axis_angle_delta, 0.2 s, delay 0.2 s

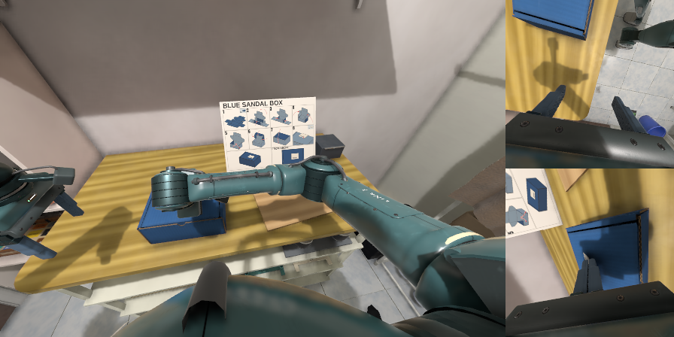R 460 81 133, 62 -3 -79, -79 4 -62, 0. L 366 351 186, 0 0 -100, -100 2 0, 86. Base. Head -11 42. Camera 111 -16 527, 73 -14 -67, -19 -98 0

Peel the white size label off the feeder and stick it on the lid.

right position: -0.7 0.0 -2.2; rotation: 0.06 1.00 0.00 11.1
left position: 0.0 0.0 0.0
